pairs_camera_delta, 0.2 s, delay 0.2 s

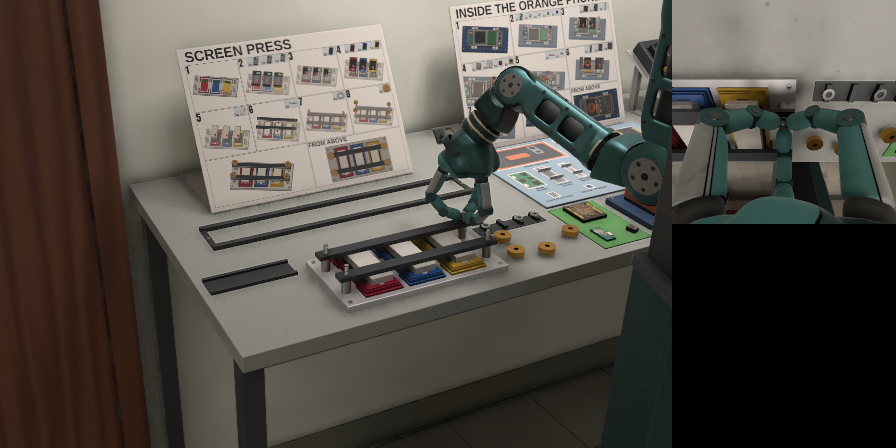R 216 -7 1505, 0 88 47, 100 3 -6, 10, tips 0 -14 136, 11 6 136, -11 6 136. Base. Camera 1596, 1 -89 -46

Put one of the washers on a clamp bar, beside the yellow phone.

position x=+0 y=+5 z=+3 grip=-4 thumb thumb_x=+0 thumb_y=+1 thumb_z=-1 index index_x=-2 index_y=+0 index_z=-1 middle middle_x=+2 middle_y=+0 middle_z=-1 | base forward=+0 left=+0 turn_left=+0.0
